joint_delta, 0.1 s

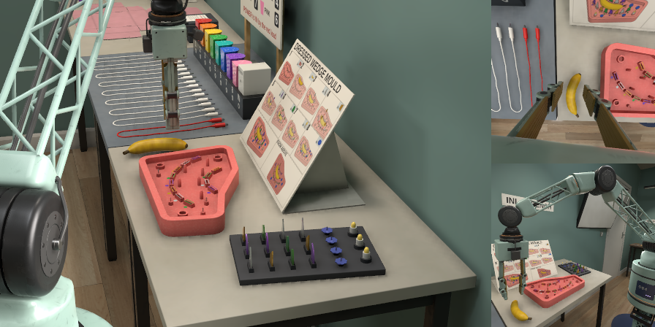R joints 24 55 67 0 58 73, 928 -399 897, 1 0 -100, -99 11 -1, 56. Torso joints 76. Base. Camera -959 -50 1653, 87 -25 -42, -28 -96 0

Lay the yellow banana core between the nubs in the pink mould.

R484497513498494497500 B500500500
